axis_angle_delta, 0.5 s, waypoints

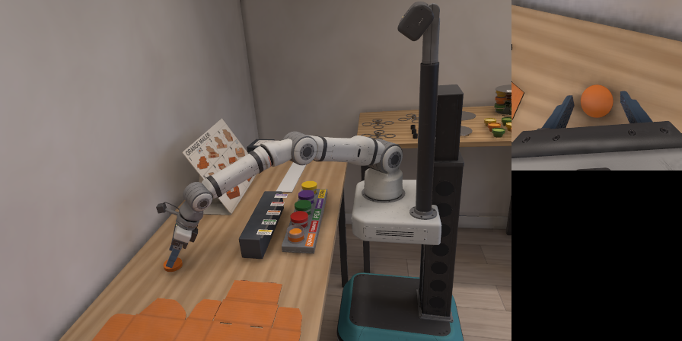R 690 579 40, 49 20 -85, 38 -93 0, 75. Base. Camera 47 1439 730, 32 -86 -39, -95 -29 -13

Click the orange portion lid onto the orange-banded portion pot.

position: -0.3 0.0 -2.3
base: 0.0 0.0 0.0
